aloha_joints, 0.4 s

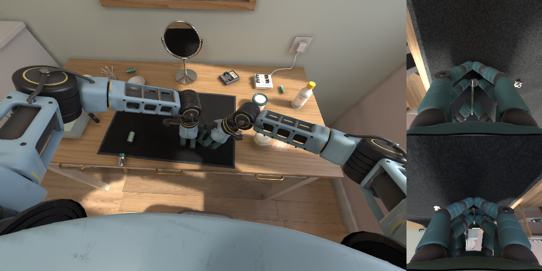R joints 54 31 -83 95 -103 50 57, 429 31 35, 1 57 -82, -100 1 0, 0, tips 19 -7 131, 19 6 130, -19 8 131, -19 -8 131. L joints 80 27 -110 95 -103 70 73, 432 95 20, 0 7 -100, 100 0 0, 0, tips 19 3 132, 19 -9 132, -19 -17 131, -19 16 131. Torso joints 685. Base. Head 6 60. Camera 120 6 618, 49 5 -87, 10 -100 0
[1.395, 0.463, -1.927, 1.658, -1.805, 1.227, 1.279, 0.00, 0.019, 0.003, 0.132, 0.019, -0.009, 0.132, -0.019, -0.017, 0.131, -0.019, 0.016, 0.131, 0.949, 0.537, -1.451, 1.651, -1.806, 0.877, 0.996, 0.00, 0.019, -0.007, 0.131, 0.019, 0.006, 0.130, -0.019, 0.008, 0.131, -0.019, -0.008, 0.131, 0.685, 0.000, 0.000, 0.000, 0.098, 1.051]

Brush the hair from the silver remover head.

[1.395, 0.462, -1.927, 1.658, -1.805, 1.227, 1.279, 0.00, 0.019, -0.004, 0.129, 0.019, 0.002, 0.128, -0.019, -0.010, 0.129, -0.019, 0.009, 0.129, 0.948, 0.539, -1.451, 1.654, -1.808, 0.878, 0.997, 0.00, 0.019, -0.005, 0.130, 0.019, 0.003, 0.129, -0.019, 0.003, 0.129, -0.019, -0.003, 0.129, 0.685, 0.000, 0.000, 0.000, 0.099, 1.050]
